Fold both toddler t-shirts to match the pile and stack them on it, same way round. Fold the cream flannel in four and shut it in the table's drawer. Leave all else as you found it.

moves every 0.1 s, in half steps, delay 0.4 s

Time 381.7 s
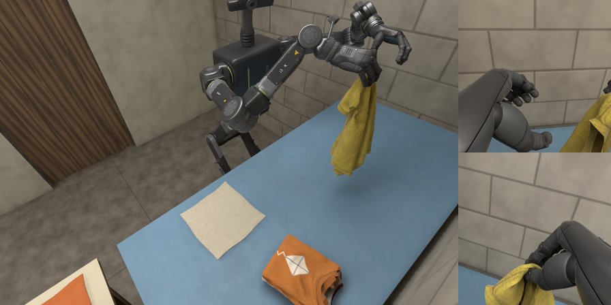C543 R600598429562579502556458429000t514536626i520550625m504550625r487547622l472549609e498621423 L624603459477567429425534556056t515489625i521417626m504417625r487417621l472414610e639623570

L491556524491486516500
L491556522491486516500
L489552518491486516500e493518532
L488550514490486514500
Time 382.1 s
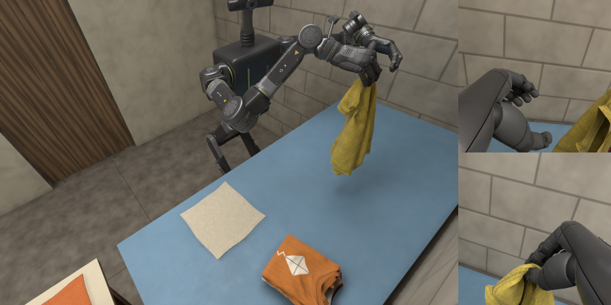C543 R600598429562579502556458429000t514536626i520550625m504550625r487547622l472549609e498621423 L624612465477560423416528547056t515489625i521417626m504417625r487417621l472414610e639629579

L486548512488484512500
L486548510486484512500
L486548508484482512500
L486546506484482512500
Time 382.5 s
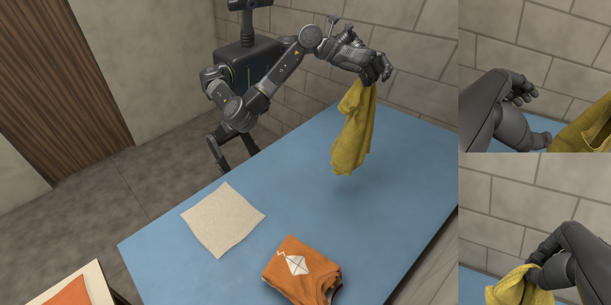C543 R600598429562579502556458429000t514536626i520550625m504550625r487547622l472549609e498621423 L623623468479551417409522536056t515489625i521417626m504417625r487417621l472414610e637633585

L482544505484484512500
L482544505484484510500
L484542502486484510500
L484540500486484510500
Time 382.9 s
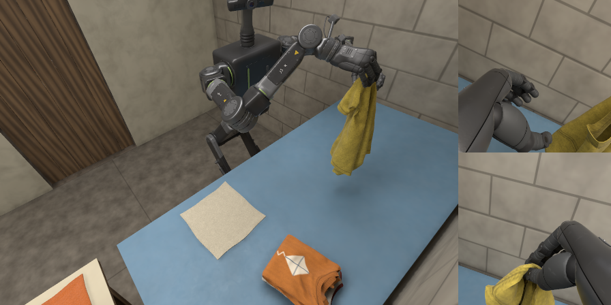C543 R600598429562579502556458429000t514536626i520550625m504550625r487547622l472549609e498621423 L621633470485541410404516523056t515489625i521417626m504417625r487417621l472414610e636640586

L484538500486486510500e493536478
L482538499488486508500
L484534498488488508500
L484532496490488508500
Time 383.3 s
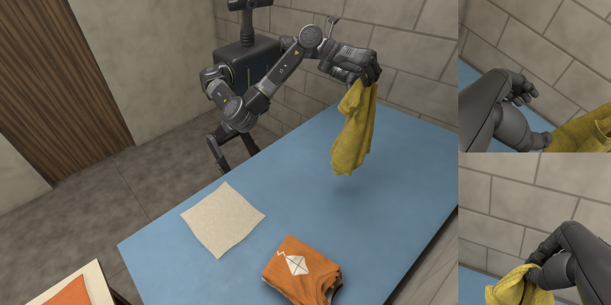C543 R600598429562579502556458429000t514536626i520550625m504550625r487547622l472549609e498621423 L619641470493531405401511511056t515489625i521417626m504417625r487417621l472414610e635648584

L486530496490490506500
L486528494492490506500e485546478
L488522494492492506500e481546481
L490518496494492504500e482544485
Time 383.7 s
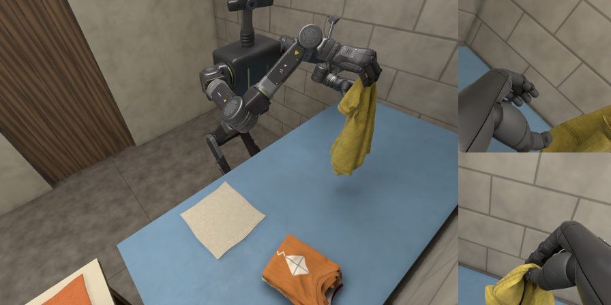C543 R600598429562579502556458429000t514536626i520550625m504550625r487547622l472549609e498621423 L616648470499523403400505502056t515489625i521417626m504417625r487417621l472414610e633656579

L492510498496494502500
hold
hold
hold
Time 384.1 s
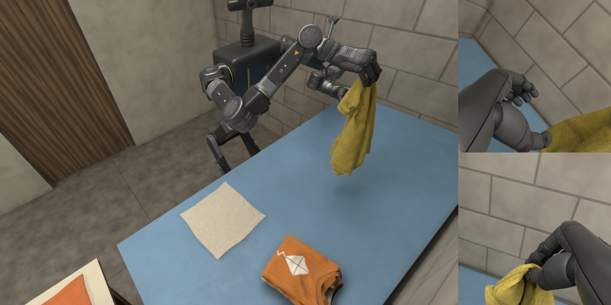C543 R600598429562579502556458429000t514536626i520550625m504550625r487547622l472549609e498621423 L614653469504518402400501496056t515489625i521417626m504417625r487417621l472414610e630665576

hold
L494498498t500498500i500502500m500502500r500502500l500501500
L488498496498498500500t500495500m500501500l500503500e490522488
L482500495t500498500m500502500l500501500e481532481
L480500493498496500500t500496500i500502500l500502500e479536477
L478498491t500501500i500501500
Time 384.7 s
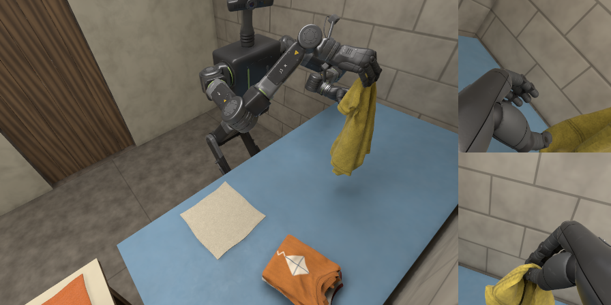C543 R600598429562579502556458429000t514536626i520550625m504550625r487547622l472549609e498621423 L614654469506517402400500494056t515489625i521417626m504418625r487417621l472414610e629666574

L478500489496496500500
L478500487496496498500
L476500485496494498500
L474500485496494500500
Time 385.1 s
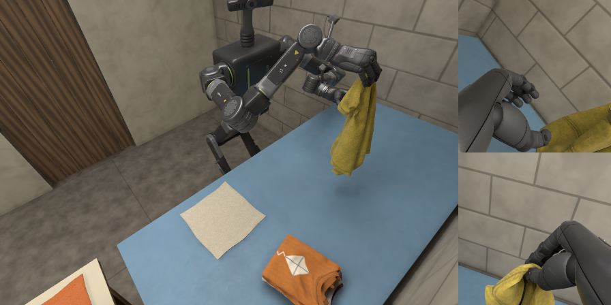C543 R600598429562579502556458429000t514536626i520550625m504550625r487547622l472549609e498621423 L611654467508516402400500492050t515485625i521420626m504419625r487419621l472417610e626672570

L474500485496494500500e473532459
L473500483498494500500e469534461
L473498481498496500500e467532461
L475498477498496500500e469526463
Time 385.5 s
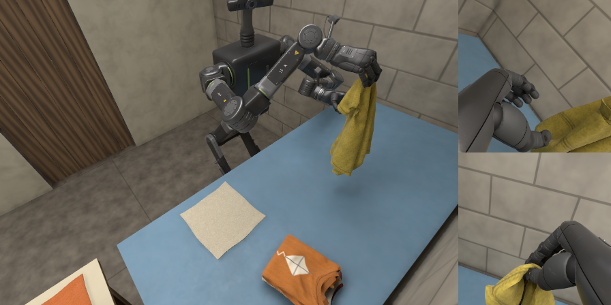C543 R600598429562579502556458429000t514536626i520550625m504550625r487547622l472549609e498621423 L607654464511513402401500489052t515486625i521420626m504419625r487419621l472418610e622677563

L479500475498496498500e465528465
L481498473498496498500e461530465
L483498473498496500500e465524467
L487498472
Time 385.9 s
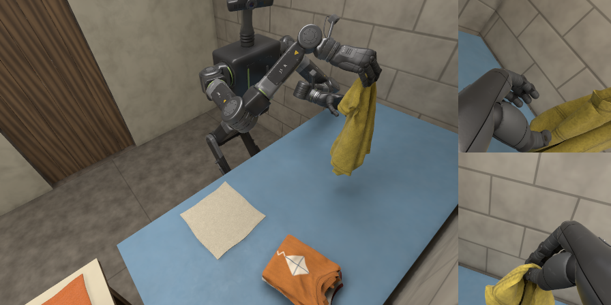C543 R600598429562579502556458429000t514536626i520550625m504550625r487547622l472549609e498621423 L602654460514512402401500486052t515486625i521420626m504419625r487419621l472418610e616683555

L491498474498498500500
L495500474
L497500474
L499500474
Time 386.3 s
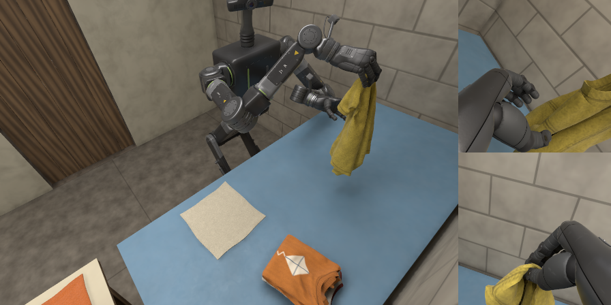C543 R600598429562579502556458429000t514536626i520550625m504550625r487547622l472549609e498621423 L599654454517511402401500483052t515486625i521420626m504419625r487419621l472418610e609688549

L501500476
L503500478
L505500478e504492486
L505502480
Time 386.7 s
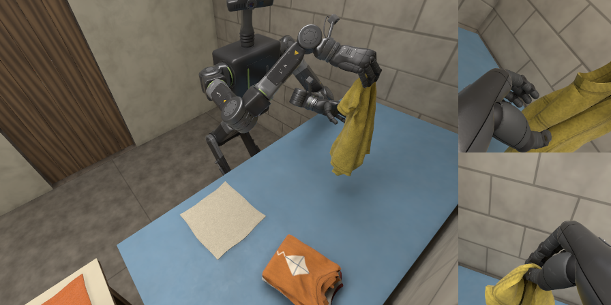C543 R600598429562579502556458429000t514536626i520550625m504550625r487547622l472549609e498621423 L599655449517510402402500483052t515486625i521420626m504419625r487419621l472418610e607688544

L505502482
L506500486
L506498488
hold
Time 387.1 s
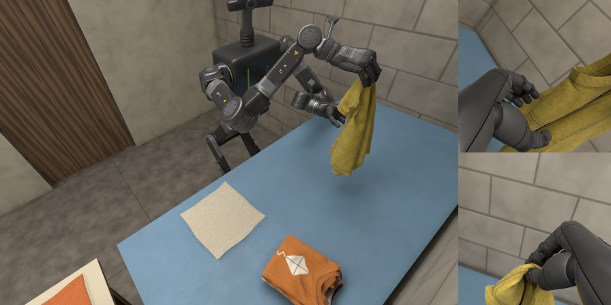C543 R600598429562579502556458429000t514536626i520550625m504550625r487547622l472549609e498621423 L600655444517510402402500483052t515486625i521420626m504419625r487419621l472418610e607687542

hold
L500498502
hold
hold
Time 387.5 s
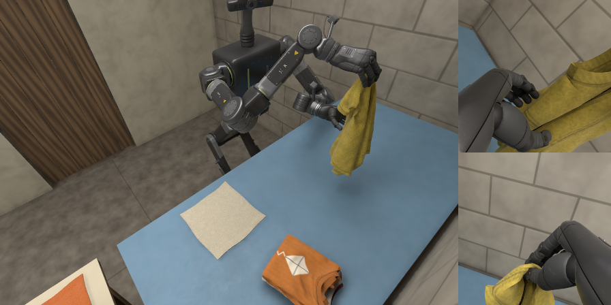C543 R600598429562579502556458429000t514536626i520550625m504550625r487547622l472549609e498621423 L601656441517510402402500483052t515486625i521420626m504419625r487419621l472418610e607686540

L498498502
Lt500498500i500503500m500503500r500503500l500501500
Lt500496500i500505500m500505500r500505500l500503499
Lt500495500i500505500m500505500r500505500
Lt500495500i500506500m500505500r500505500l500504500
Lt500495500i500506500m500505500r500505500l500506500
Lt500495500i500506500m500505500r500505500l500506500
Lt500495500i500506500m500505500r500505500l500505500
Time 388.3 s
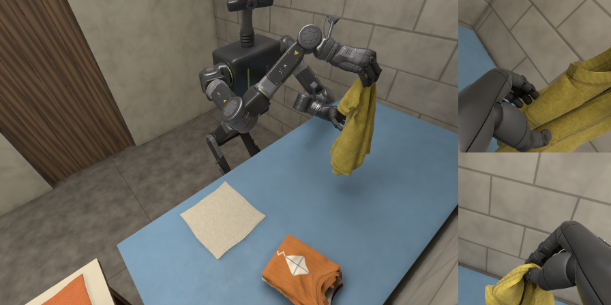C543 R600598429562579502556458429000t514536626i520550625m504550625r487547622l472549609e498621423 L601656441517510402402500483044t515483625i521424626m504424625r487423621l472421609e607686540

Lt500495500i500506500m500505500r500505500l500505500
Lt500495500i500506500m500505500r500505500l500505500
Lt500494500i500506500m500505500r500505500l500505500
Lt500494500i500506500m500505500r500505500l500505500
